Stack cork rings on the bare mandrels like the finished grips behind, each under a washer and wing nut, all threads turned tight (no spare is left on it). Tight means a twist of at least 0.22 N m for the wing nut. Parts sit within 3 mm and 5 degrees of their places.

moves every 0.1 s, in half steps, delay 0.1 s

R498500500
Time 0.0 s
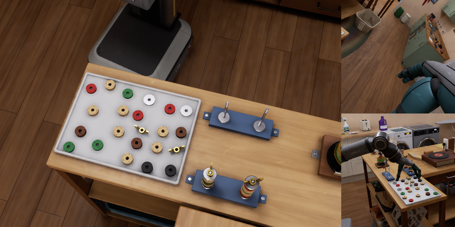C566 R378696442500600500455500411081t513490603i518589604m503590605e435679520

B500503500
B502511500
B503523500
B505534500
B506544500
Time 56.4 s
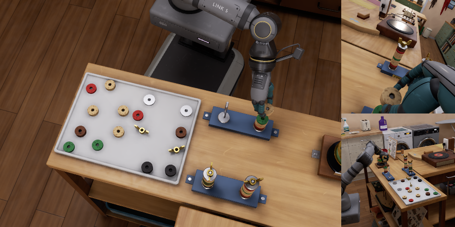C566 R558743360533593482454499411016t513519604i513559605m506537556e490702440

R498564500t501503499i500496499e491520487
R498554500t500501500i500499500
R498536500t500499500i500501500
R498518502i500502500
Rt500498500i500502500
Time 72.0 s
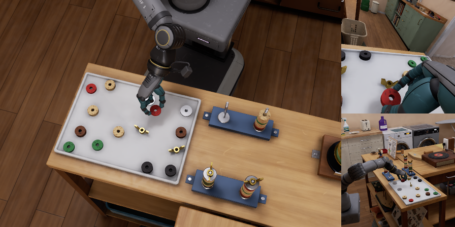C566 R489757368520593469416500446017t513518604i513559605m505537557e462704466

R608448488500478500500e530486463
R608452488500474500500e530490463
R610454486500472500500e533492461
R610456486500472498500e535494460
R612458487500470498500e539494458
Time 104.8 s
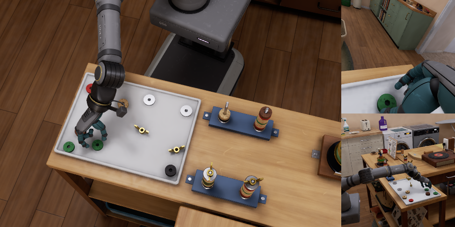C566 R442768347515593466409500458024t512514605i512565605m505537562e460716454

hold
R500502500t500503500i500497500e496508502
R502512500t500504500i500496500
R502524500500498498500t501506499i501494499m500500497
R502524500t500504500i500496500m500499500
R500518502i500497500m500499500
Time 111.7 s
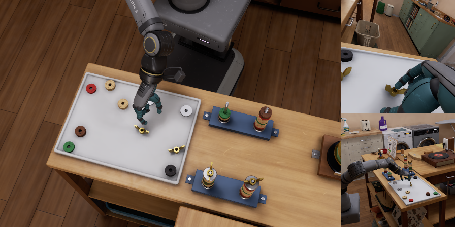C566 R477762363524593473421502438024t513514605i513565605m505536562e461704468

R377506486498528502500e488518497
R377508484498528502500e487522490
R375510484498528502500e488526485
R379512484500528502500e490528479
R389512485500524502500e490530479
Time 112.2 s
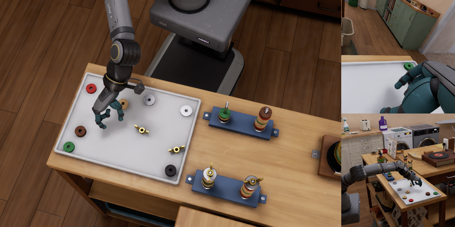C566 R448764360517593467410501457024t513514605i513565605m505536562e458710465

R403512487500518502500
R426514492
R448512494498506500500
R472508497
hold
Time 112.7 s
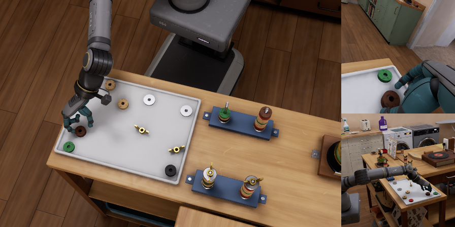C566 R430767357513593466406501467024t513514605i513565605m505536562e456715462

hold
hold
hold
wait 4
R502512502500500502500t500501500i500499500
R504526502t500505499i500495499m500500499
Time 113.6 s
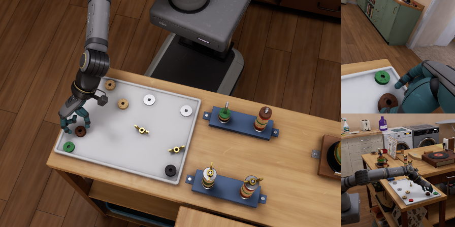C566 R429769357512593465406500467024t513514605i513565605m505536562e456715462

R502528502t500502500i500498500m500500501
R502518500t500505500i500495500
R500508500t500501500i500499500m500500501
Rt500505499i500495499m500500498
Rt500499500i499500500m500501500
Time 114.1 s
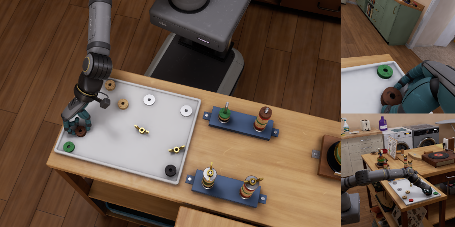C566 R430772358512593465406500467017t513518604i513560605m505536562e456716462

Rt500503500i500496500m500500499
Rt500504500i500495500m500500498
Rt500505499i501495499
Rt500506499i501495499m500500497
R500498500i501495499m500500497
R506492501
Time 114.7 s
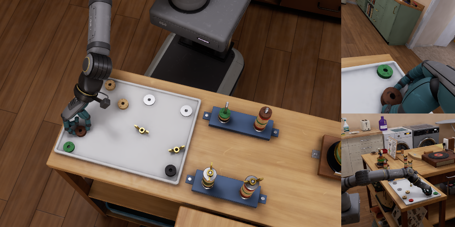C566 R430772358512593465406500467016t513519604i513559605m506537559e456716462

R514482502m500500498
R534468504
R556456506e513470510
R584448508e519462512
R602446510e525456511
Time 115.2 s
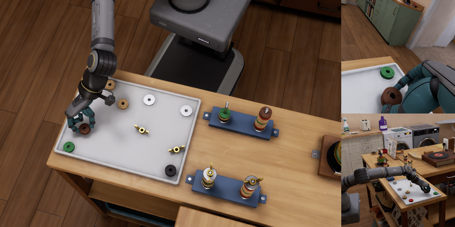C566 R437766358512593465405499467016t513519604i513559605m506537557e458710464

R613448511e530454505
R617450513e534456504
R619454514e534460498
R621458512502498500500
R619460512502490500500
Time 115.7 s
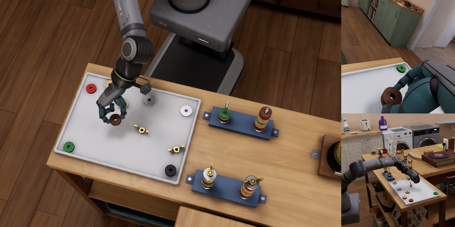C566 R463755361511593465405499467016t513519604i513559605m506537557e466700464

R617462511500482500500
R613466511500472498500e515482506
R610468511500464498500e507492505
R608472510502458498500e502498504
R608472510500456500500e502498500
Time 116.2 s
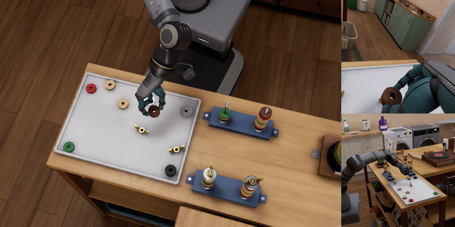C566 R489747363518593468413499450016t513519604i513559605m506537557e470696465

R610474511500454500500
R612476509500454500500
R612478509500456498500
R610482509500458498500e509506477
R604488510500464498500e511508473
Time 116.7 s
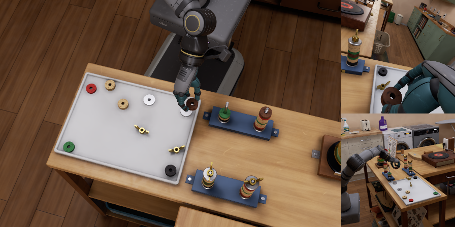C566 R518741366528593477438499422016t513519604i513559605m506537557e472696462

R594494509500470500500e515506472
R574498508500482500500
R552500506
R528502503500498498500
hold
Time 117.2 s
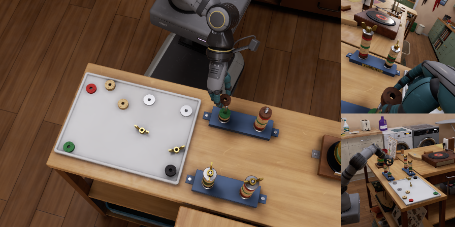C566 R534741367531593481449499414016t513519604i513559605m506537557e476696457

hold
hold
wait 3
R496500500
Rt501506499m500501499
hold
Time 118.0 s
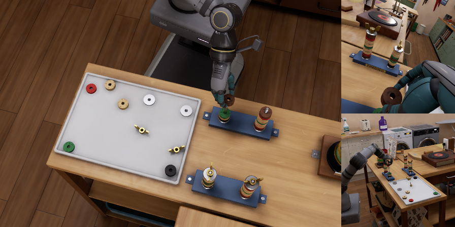C566 R534741367532593481449500414016t513519604i513559605m506537557e476696457

hold
R498504500
R498510500
R498516500
R500524500
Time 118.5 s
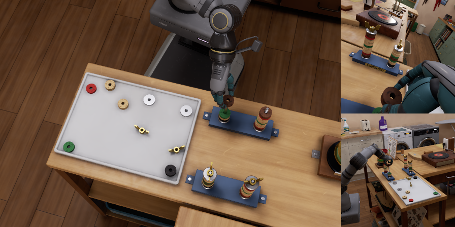C566 R533743367531593481449500414016t513519604i513559605m506538556e476696457

R500538500
R498552500
R498562500e495512487
R498564502t501504499i500496499e496514485
R498554502t500501500i500499500e496512485
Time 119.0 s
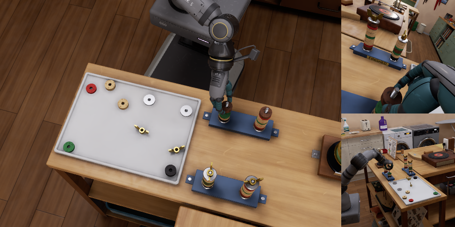C566 R534754367532593481449500414016t513519604i513559605m506538556e475698455

R498536502t500499500i500501500
R500518500t500499500i500501500
Rt500498500i500502500
Rt500497500i500503500
Rt500496500i500504500
